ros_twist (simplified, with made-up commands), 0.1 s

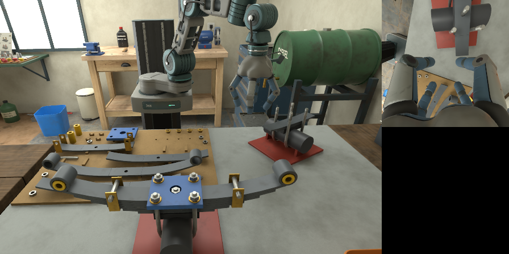R 495 383 189, 0 1 -100, 93 -38 0, 72, tips 0 -45 158, 45 0 158, 0 45 158, -45 0 158. Base. Camera 1218 165 487, -89 2 -46, 3 100 -2

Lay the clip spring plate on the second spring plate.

twist: {linear: {x: -0.007, y: -0.223, z: -0.038}, angular: {x: 0.00, y: 0.00, z: -0.15}}
gripper: {position: 0.071}
thumb: {thumb_x: 0.000, thumb_y: 0.000, thumb_z: 0.000}
index: {index_x: 0.000, index_y: 0.000, index_z: 0.000}
middle: {middle_x: 0.000, middle_y: 0.000, middle_z: 0.000}
ring: {ring_x: 0.000, ring_y: 0.000, ring_z: 0.000}
cmd_vel: {linear: {x: 0.000, y: 0.000}, angular: {z: 0.00}}
